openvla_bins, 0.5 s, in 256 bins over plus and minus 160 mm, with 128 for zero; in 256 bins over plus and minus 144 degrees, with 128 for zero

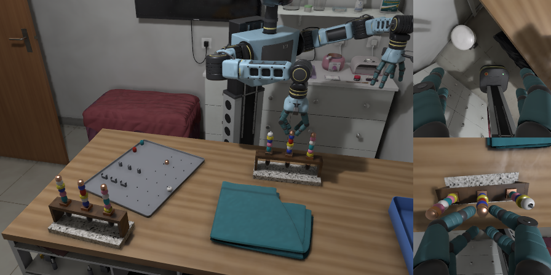R 311 -29 1231, 0 86 52, -97 -13 21, 19, tips 18 -17 130, 19 18 131, -19 13 129, -19 -13 129. L 729 -231 1372, 0 85 52, -84 29 -47, 112, tips 19 66 131, 19 -66 131, -19 -66 131, -19 66 131. Base. Camera 1657, 0 -85 -52

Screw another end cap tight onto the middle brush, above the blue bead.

115 131 122 128 83 101 47 128 128 129 128 128 128 128 130 129 128 127 129 128 128 128 128 128 128 255 128 128 128 128 128 128 128 128 128 128 128 128 128 128 128
